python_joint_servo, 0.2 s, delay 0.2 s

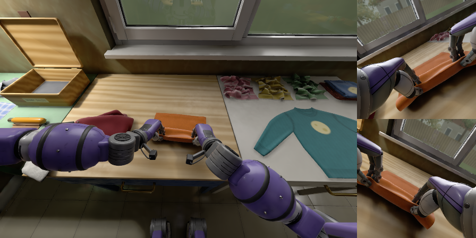R joints 31 33 -44 133 -12 -73 61, 416 -71 827, 26 17 -95, 97 -3 26, 8, tips 16 32 125, 21 55 126, 4 56 125, -13 54 122. L joints 92 53 -108 129 -4 -58 100, 434 76 825, 20 -23 -95, -94 21 -25, 6, tips 16 -31 125, 22 -52 126, 4 -53 126, -13 -52 121. Torso joints 421. Base. Head 0 53. Camera 164 0 1294, 61 0 -79, 0 -100 0
right.servo_j([0.532, 0.580, -0.774, 2.326, -0.207, -1.275, 1.072])
right.gripper.move(0.008)
right.move_thumb(0.016, 0.032, 0.125)
right.move_index(0.021, 0.055, 0.126)
right.move_middle(0.004, 0.056, 0.125)
right.move_ring(-0.013, 0.054, 0.122)
left.servo_j([1.598, 0.919, -1.880, 2.259, -0.062, -1.005, 1.751])
left.gripper.move(0.006)
left.move_thumb(0.016, -0.031, 0.125)
left.move_index(0.022, -0.052, 0.126)
left.move_middle(0.004, -0.053, 0.126)
left.move_ring(-0.013, -0.052, 0.121)
torso.move(0.421)
base.move(0.000, 0.000, 0.000)
head.move(0.000, 0.919)

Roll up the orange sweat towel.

right.servo_j([0.770, 0.527, -0.678, 2.240, 0.262, -1.531, 0.927])
right.gripper.move(0.000)
right.move_thumb(0.016, 0.045, 0.121)
right.move_index(0.020, 0.047, 0.123)
right.move_middle(0.004, 0.052, 0.124)
right.move_ring(-0.012, 0.052, 0.121)
left.servo_j([1.887, 0.835, -1.926, 2.133, 0.590, -0.900, 1.481])
left.gripper.move(0.000)
left.move_thumb(0.016, -0.046, 0.121)
left.move_index(0.021, -0.045, 0.123)
left.move_middle(0.004, -0.050, 0.124)
